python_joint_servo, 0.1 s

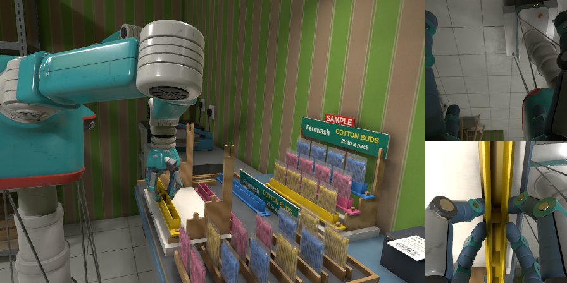R joints 84 74 -93 139 -97 71 132, 305 -257 78, 0 -1 -100, -64 76 -1, 25, tips 0 -19 122, 20 0 122, 0 19 122, -19 0 122. L joints 97 80 -58 122 -59 103 18, 332 269 321, 0 0 -100, 62 -78 0, 126, tips 0 73 123, 73 0 123, 0 -73 123, -73 0 123. Torso joints 441. Base. Camera 108 -936 372, 43 88 -21, 90 -43 3
right.servo_j([1.469, 1.297, -1.619, 2.429, -1.695, 1.233, 2.309])
right.gripper.move(0.025)
right.move_thumb(0.000, -0.019, 0.122)
right.move_index(0.020, 0.000, 0.122)
right.move_middle(0.000, 0.019, 0.122)
right.move_ring(-0.019, 0.000, 0.122)
left.servo_j([1.686, 1.399, -1.013, 2.137, -1.033, 1.789, 0.308])
left.gripper.move(0.126)
left.move_thumb(0.000, 0.073, 0.123)
left.move_index(0.073, 0.000, 0.123)
left.move_middle(0.000, -0.073, 0.123)
left.move_ring(-0.073, 0.000, 0.123)
torso.move(0.441)
base.move(0.000, 0.000, 0.000)

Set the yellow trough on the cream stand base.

right.servo_j([1.461, 1.292, -1.623, 2.424, -1.706, 1.229, 2.309])
right.gripper.move(0.010)
right.move_thumb(0.000, -0.011, 0.118)
right.move_index(0.008, -0.002, 0.117)
right.move_middle(0.000, 0.006, 0.116)
right.move_ring(-0.006, -0.002, 0.116)
